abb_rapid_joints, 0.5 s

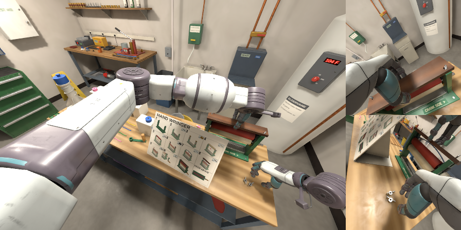R joints -34 76 14 125 59 -33 4, 420 -405 65, 0 0 -100, 86 51 0, 31, tips 21 32 153, 34 84 155, 9 84 154. L joints 97 5 -95 94 47 -77 81, 645 -274 244, 0 0 -100, -97 26 0, 50, tips 21 -21 153, 34 -92 155, 9 -92 155. Torso joints 544. Base. Camera 142 13 727, 71 12 -69, 16 -99 0
T_ROB_R: MoveAbsJ [-33.6,76.0,13.7,125.1,58.8,-32.7,4.3], vmax, fine, tool0;
T_ROB_R: g_MoveTo 31.2;
T_ROB_R: Set_thumb [21.3,32.1,152.8];
T_ROB_R: Set_index [33.5,83.7,154.6];
T_ROB_R: Set_middle [8.8,83.8,154.3];
T_ROB_L: MoveAbsJ [97.1,4.8,-94.9,94.3,47.3,-77.2,81.1], vmax, fine, tool0;
T_ROB_L: g_MoveTo 50.3;
T_ROB_L: Set_thumb [21.0,-21.5,153.2];
T_ROB_L: Set_index [33.9,-92.1,154.6];
T_ROB_L: Set_middle [9.1,-92.3,154.5];
Set_torso [543.6];
Set_base [0.0,0.0,0.0];

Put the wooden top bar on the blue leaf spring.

T_ROB_R: g_MoveTo 30.9;
T_ROB_R: Set_thumb [21.5,32.0,152.8];
T_ROB_R: Set_index [33.5,83.4,154.6];
T_ROB_R: Set_middle [8.8,83.4,154.3];
T_ROB_L: MoveAbsJ [97.1,4.8,-94.8,94.2,47.4,-77.2,81.1], vmax, fine, tool0;
T_ROB_L: g_MoveTo 66.8;
T_ROB_L: Set_thumb [21.0,-12.4,153.0];
T_ROB_L: Set_index [34.1,-101.9,154.6];
T_ROB_L: Set_middle [9.6,-102.6,154.7];
Set_base [-0.1,-0.2,0.0];
